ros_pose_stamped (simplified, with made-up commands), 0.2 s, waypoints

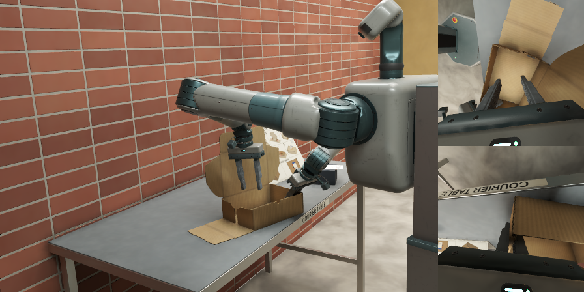R 574 -138 35, 64 -4 -77, 5 100 0, 9. L 589 50 139, -3 -11 -99, 91 40 -7, 56. Base. Camera -583 1151 624, 76 -62 -20, -64 -77 -6
right_pose: {position: {x: 0.5745, y: -0.1381, z: 0.0354}, orientation: {x: 0.024, y: 0.940, z: -0.010, w: 0.341}}
right_gripper: {position: 0.0088}
left_pose: {position: {x: 0.5888, y: 0.0497, z: 0.1386}, orientation: {x: 0.543, y: 0.838, z: -0.056, w: 0.019}}
left_gripper: {position: 0.0559}
base: {forward: 0.0000, left: 0.0000, turn_left: 0.000}

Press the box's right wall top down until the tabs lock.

right_pose: {position: {x: 0.5744, y: -0.1380, z: 0.0354}, orientation: {x: 0.024, y: 0.940, z: -0.010, w: 0.341}}
right_gripper: {position: 0.0074}
left_pose: {position: {x: 0.5860, y: 0.0134, z: 0.1419}, orientation: {x: 0.443, y: 0.892, z: -0.084, w: 0.029}}
base: {forward: 0.0000, left: -0.0001, turn_left: 0.000}
